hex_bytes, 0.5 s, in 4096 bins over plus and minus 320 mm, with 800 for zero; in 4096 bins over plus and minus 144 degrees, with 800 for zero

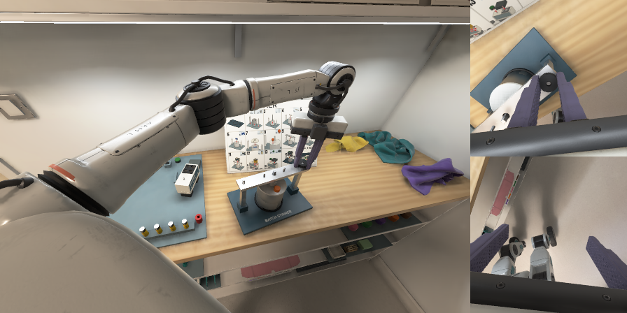R 393 234 6, 0 100 0, 53 0 -85, 128. L 222 351 381, 0 100 -1, 97 0 -24, 27. Base. Head 33 40. Camera 1363, 0 64 77, 100 0 0

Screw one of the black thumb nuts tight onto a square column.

8008008008008008000008067FD8008017FE8F3FFF800800800800800
